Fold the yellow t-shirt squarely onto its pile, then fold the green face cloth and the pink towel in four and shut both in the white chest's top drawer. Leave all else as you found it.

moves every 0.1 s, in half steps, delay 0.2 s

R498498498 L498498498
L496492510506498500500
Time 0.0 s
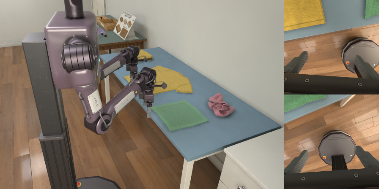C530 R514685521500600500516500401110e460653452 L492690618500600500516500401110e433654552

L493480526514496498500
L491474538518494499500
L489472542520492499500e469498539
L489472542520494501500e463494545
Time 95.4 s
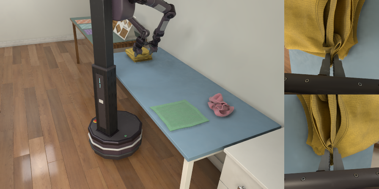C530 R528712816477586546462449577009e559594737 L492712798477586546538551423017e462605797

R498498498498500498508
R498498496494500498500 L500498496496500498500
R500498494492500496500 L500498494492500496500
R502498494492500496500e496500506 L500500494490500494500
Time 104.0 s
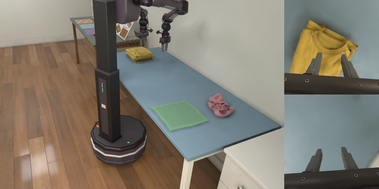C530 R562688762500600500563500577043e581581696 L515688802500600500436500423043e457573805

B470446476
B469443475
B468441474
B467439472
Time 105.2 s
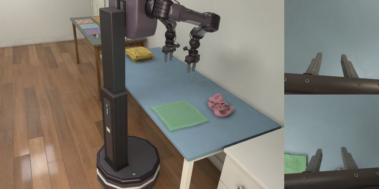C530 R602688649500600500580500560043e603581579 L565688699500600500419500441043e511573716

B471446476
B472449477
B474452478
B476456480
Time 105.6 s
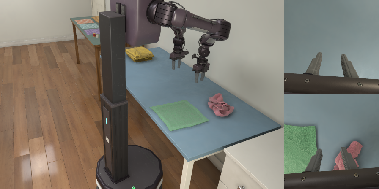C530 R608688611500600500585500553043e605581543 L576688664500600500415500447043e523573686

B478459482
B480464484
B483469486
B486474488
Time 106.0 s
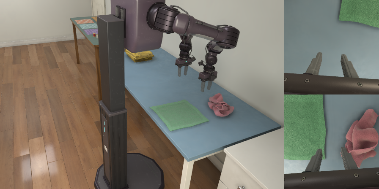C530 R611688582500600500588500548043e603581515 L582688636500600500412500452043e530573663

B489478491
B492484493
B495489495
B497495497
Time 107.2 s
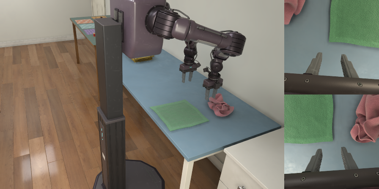C530 R612688563500600500590500544043e602581499 L585688618500600500410500456043e534573649

hold
R498500500 L498500500
R498510500e500512506 L498510498e504514496
R496526498e500530506 L498526498e502530496
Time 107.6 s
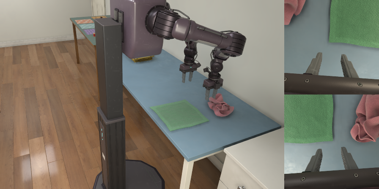C530 R612688563500600500590500544043e602581499 L585688618500600500410500456043e534573649

R498540498e498542506 L498540500e502542496
R498548498e498546508 L498548500e504548494
R498546500e498546508 L498546500e504548494
R498540498e498542506 L498540500e502542496
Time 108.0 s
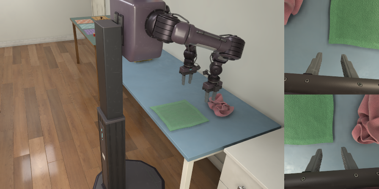C530 R612696562500600500590500544043e602589499 L585696618500600500410500456043e534581648

R498532498e500538504 L496532498e502538496
R498526498e502534502 L496526498e502534498
R498514500e502524502 L498514500e502524500
hold
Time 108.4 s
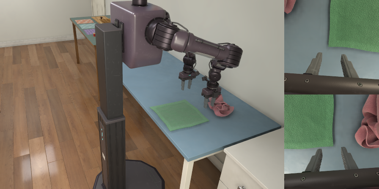C530 R612704562500600500590500544043e602597499 L585704618500600500410500456043e534589648

R498498500
hold
hold
R496514496500500500497 L498514496500500500497
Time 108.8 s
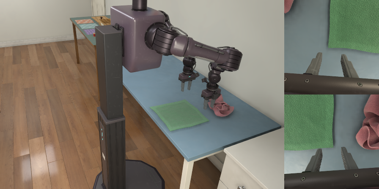C530 R612705562500600500590500544043e602599498 L585705618500600500410500456043e534590649

R494528492500500502500 L498528494500500502500
R494532490 L498534494500502502500
R496530490498502502500 L500530492498502502500
R494528492498502502500 L500528494498500502497
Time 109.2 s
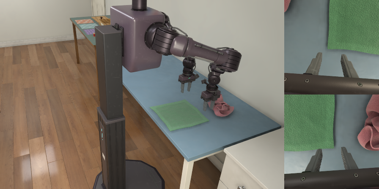C530 R611710561499600500590501544040e601601499 L585710617499600500410499457042e535594646

R494526494 L498526494
R496524494500500502500 L498524496500502502500
R496522494500502502497 L498524496
R496520496500502502500 L498522496
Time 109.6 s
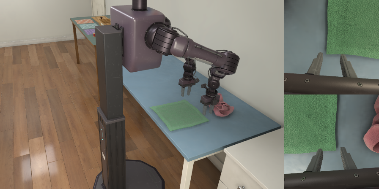C530 R611716560498600499590502543040e600605500 L585716616498600499410498457039e536598643

R496520496498500502500 L496520498498500502497
R496518496498500502500 L498516498
R496516498500502502500 L500516500500502502500
R498514498 L498516500
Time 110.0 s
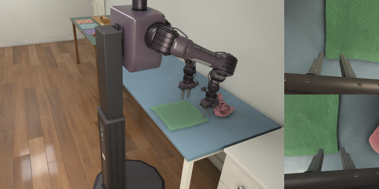C530 R610721559496600498590505543037e599607502 L585721615496600498410496458036e537602640

R498514498500500500500 L498514498
R498514498 L498512498
R498512500 L496512500
R498508500 L496508502
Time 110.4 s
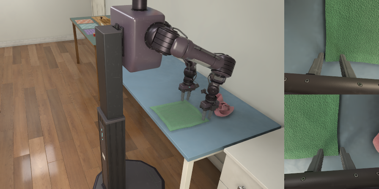C530 R610724559495600498591505542037e598609503 L585724615495600498409495458036e538604638

R498504500 L498504500
hold
R498502500500500500492 L498502500500500500494
R496502498 L496502500
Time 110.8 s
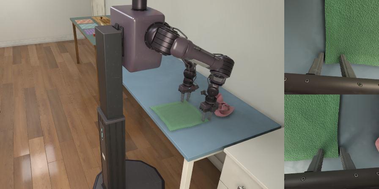C530 R610726559495600498591505542037e597610504 L585726615495600498409495458036e538605637

R494502498500500500490 L494502498500500500490
R492502498 L492502498
R492502496500500498490 L490502498500500500490
R492504496500500498490 L492502498500498498491
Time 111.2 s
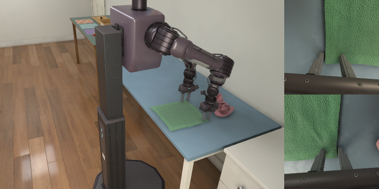C530 R610726559495600498590506542027e597610504 L585726615495600498409494459032e538605637

R496504496500502500497 L492502498500498498490
R494504496 L494502500500500500496
R494504496500500498494 L492502498500500500493
R492504494 L492502498
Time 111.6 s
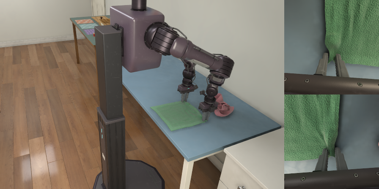C530 R609726558495600498591506542015e597610503 L584726614495600497409495458015e537605638

R492504494500500500497 L492504498500500500497
R490504494 L490504498
R492504494 L490504498
R490504494 L490502498e504498496
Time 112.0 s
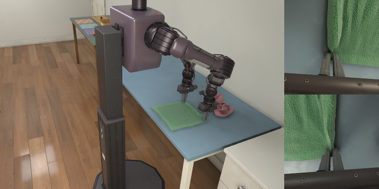C530 R608726558495600498591505542005e598610502 L583726614496600497409495458005e537605639

R490504492 L490502498
L490504498
L492504500
hold
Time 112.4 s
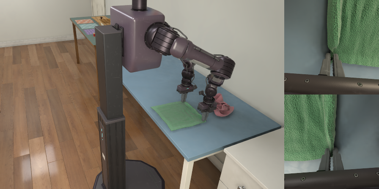C530 R607726558495600498591505542005e598610501 L582726613496600497409495458005e537604640

hold
hold
Le498512496
Le486528502
Le476542503
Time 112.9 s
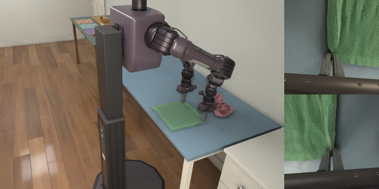C530 R607726558495600498591505542005e598610501 L582726613496600497409495458005e536605640

L494504500e472544501
Le474544499
Le474544495
Le474544493
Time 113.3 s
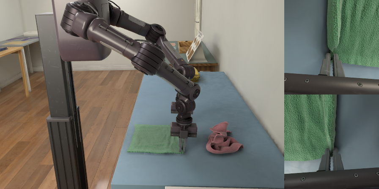C520 R533667524495600501599505491005e496551479 L539667584495600500401495509005e508554634

Le472542503
Le473540501
Le472540499
Le470540495
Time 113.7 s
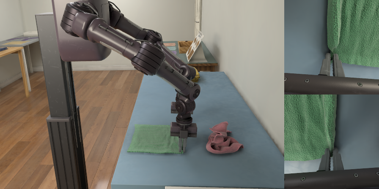C520 R532667524495600501599505491005e496551479 L539667584495600500401495509005e502562637

Le469538494
Le470536491
Le469536489
Le467534486
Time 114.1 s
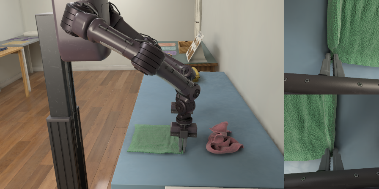C520 R532667524495600501599505491005e496551479 L539667584495600500401495509005e495570637

Le468532483
Le468530483
Le467530481
Le466528479
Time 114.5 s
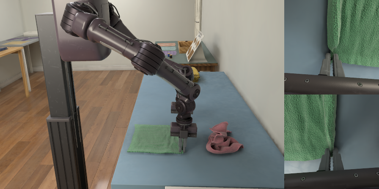C520 R532667524495600501599505491005e497551479 L539667585495600500401495509005e488578634

Le466528479
L495504503502500499500e465526478
Le465524478
Le467522477
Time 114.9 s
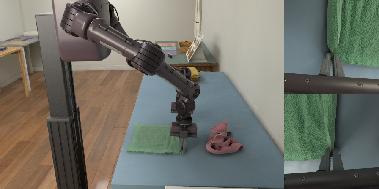C520 R532667524495600501599505491005e496551479 L539667585495600500401495509005e480584630

Le467520477
Le467516477
Le468514479
Le478510485
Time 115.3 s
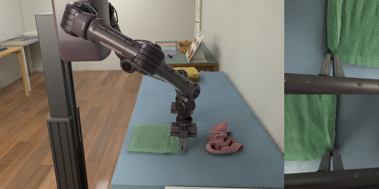C520 R532667524495600501599505491005e497551479 L539667585495600500401495509005e472588625

Re486526499
Re475540495
R495504498e471542497
Re473542501
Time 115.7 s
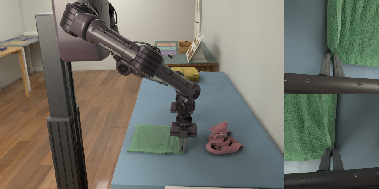C520 R532667524495600501599505491005e494555478 L538667585495600500400495509005e469590623

Re471542502
Re471542504
Re470542507
Re470540512
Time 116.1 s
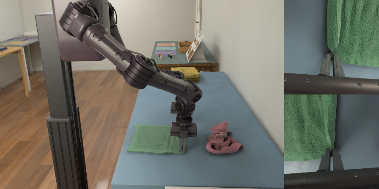C520 R532667524495600501599505491005e487564478 L538667585495600500400495509005e469590623

Re469538514
Re470538516
Re469536519
Re470534521
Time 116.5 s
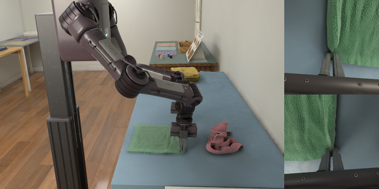C520 R532667524495600501599505491005e480572480 L538667585495600500400495509005e469590623

Re471534522
Re470532525
Re469530528
Re470528529
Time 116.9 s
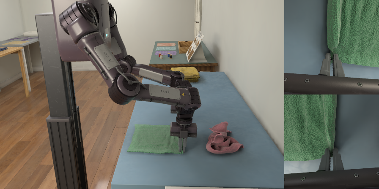C520 R532667524495600501599505491005e474579484 L538667585495600500400495509005e469590623

Re470528532
Re470526532
Re470524532
Re470522532
